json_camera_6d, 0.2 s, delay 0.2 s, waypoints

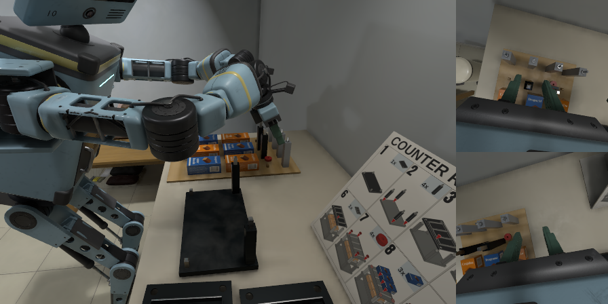R 156 -48 753, 45 76 47, 9 48 -87, 44. L 138 -148 932, 44 76 47, 9 49 -87, 44. Base. Camera 1307, -2 -88 -48
{"right": {"position": [0.156, -0.048, 0.753], "rotation": [0.890, -0.431, -0.146, 0.089, 0.480, -0.873], "gripper": 0.044}, "left": {"position": [0.138, -0.148, 0.932], "rotation": [0.891, -0.427, -0.152, 0.087, 0.490, -0.867], "gripper": 0.044}, "base": [0.000, 0.000, 0.000]}

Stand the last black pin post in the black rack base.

{"right": {"position": [0.155, -0.048, 0.754], "rotation": [0.890, -0.432, -0.145, 0.090, 0.478, -0.874], "gripper": 0.044}, "left": {"position": [0.139, -0.087, 0.966], "rotation": [0.891, -0.427, -0.152, 0.087, 0.490, -0.867], "gripper": 0.053}, "base": [0.000, 0.000, 0.000]}
